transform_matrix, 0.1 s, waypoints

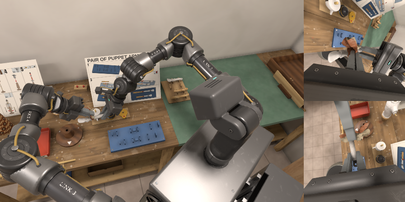R 543 31 229, 25 49 -83, 88 -47 -2, 14. L 573 75 256, -34 -61 -72, -33 -64 69, 2. Base. Camera 49 292 1047, 38 -47 -80, -73 -68 5
right matrix: 0.402 0.881 0.250 0.543 0.729 -0.473 0.494 0.031 0.554 -0.017 -0.833 0.229; gripper: 0.014
left matrix: 0.882 -0.329 -0.338 0.573 -0.472 -0.641 -0.606 0.075 -0.017 0.693 -0.720 0.256; gripper: 0.002
base: 0.000 0.000 0.000

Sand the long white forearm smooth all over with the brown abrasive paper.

right matrix: 0.401 0.879 0.258 0.542 0.726 -0.476 0.496 0.032 0.559 -0.011 -0.829 0.230; gripper: 0.000
left matrix: 0.881 -0.336 -0.334 0.575 -0.473 -0.646 -0.599 0.074 -0.014 0.686 -0.728 0.253; gripper: 0.000
